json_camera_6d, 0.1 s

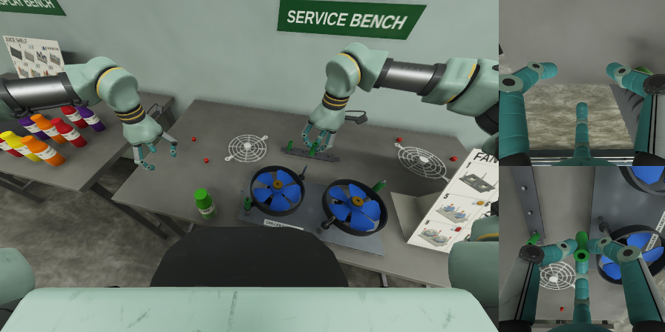R 222 -71 558, 0 62 78, -67 58 -46, 14, tips 0 -15 146, 13 7 146, -13 8 145. L -295 -32 543, 0 62 79, 97 -21 16, 70, tips 0 43 146, 37 -21 146, -38 -21 147. Base. Head 0 52. Camera 583, 0 -62 -79
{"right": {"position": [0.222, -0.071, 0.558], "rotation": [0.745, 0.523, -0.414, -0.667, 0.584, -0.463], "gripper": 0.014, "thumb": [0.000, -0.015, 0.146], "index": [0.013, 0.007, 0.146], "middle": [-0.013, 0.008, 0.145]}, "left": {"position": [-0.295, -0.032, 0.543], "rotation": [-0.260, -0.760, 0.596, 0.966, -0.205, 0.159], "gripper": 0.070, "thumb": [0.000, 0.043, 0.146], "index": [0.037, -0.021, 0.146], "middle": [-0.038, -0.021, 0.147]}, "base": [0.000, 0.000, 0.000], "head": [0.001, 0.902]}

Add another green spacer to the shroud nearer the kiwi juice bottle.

{"right": {"position": [0.198, -0.048, 0.517], "rotation": [0.606, 0.619, -0.500, -0.796, 0.469, -0.383], "gripper": 0.000, "thumb": [0.000, -0.005, 0.141], "index": [0.000, 0.000, 0.138], "middle": [-0.001, 0.001, 0.139]}, "left": {"position": [-0.295, -0.032, 0.543], "rotation": [-0.260, -0.760, 0.596, 0.966, -0.205, 0.159], "gripper": 0.070, "thumb": [0.000, 0.043, 0.146], "index": [0.037, -0.021, 0.146], "middle": [-0.037, -0.021, 0.146]}, "base": [0.000, 0.000, 0.000], "head": [0.001, 0.902]}
